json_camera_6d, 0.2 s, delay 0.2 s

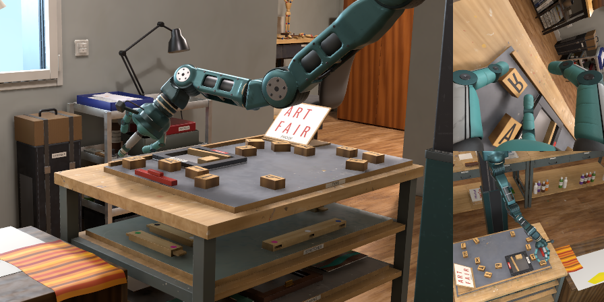R -245 -20 1946, -54 49 68, 43 -54 73, 69, tips 0 -43 152, 37 21 152, -37 21 153. Base. Camera 1347, 3 -98 -22
{"arm": {"position": [-0.245, -0.020, 1.946], "rotation": [-0.726, -0.683, -0.082, 0.426, -0.540, 0.726], "gripper": 0.069, "thumb": [0.000, -0.043, 0.152], "index": [0.037, 0.021, 0.152], "middle": [-0.037, 0.021, 0.153]}, "base": [0.000, 0.000, 0.000]}

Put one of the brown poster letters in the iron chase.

{"arm": {"position": [-0.243, -0.001, 1.962], "rotation": [-0.726, -0.683, -0.082, 0.426, -0.540, 0.726], "gripper": 0.069, "thumb": [0.000, -0.043, 0.152], "index": [0.037, 0.022, 0.153], "middle": [-0.037, 0.022, 0.153]}, "base": [0.000, 0.000, 0.000]}
